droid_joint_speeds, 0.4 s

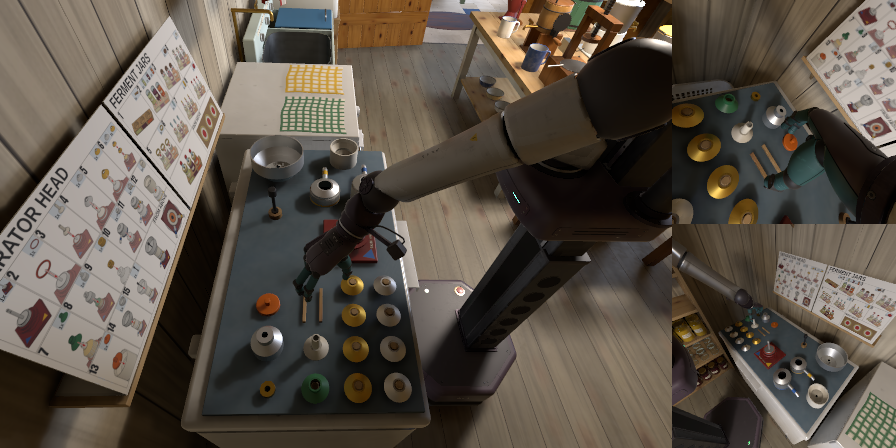R joints -54 60 -44 104 -59 -35 79, 553 220 164, 0 2 -100, 87 48 1, 80, tips 15 -1 125, 24 94 126, 6 94 125, -10 40 66, -21 39 60. Torso joints 883. Base. Camera 562 585 801, -4 -64 -77, -100 1 4

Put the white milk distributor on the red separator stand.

[-0.04, 0.37, 0.15, -0.47, 0.09, 0.26, 0.21, 0.16, 0.000, 0.000, 0.000, 0.000, 0.000, 0.000, 0.000, 0.000, 0.000, 0.000, 0.000, 0.000, 0.000, 0.000, 0.000, 0.000, 0.000, 0.000, 0.000]
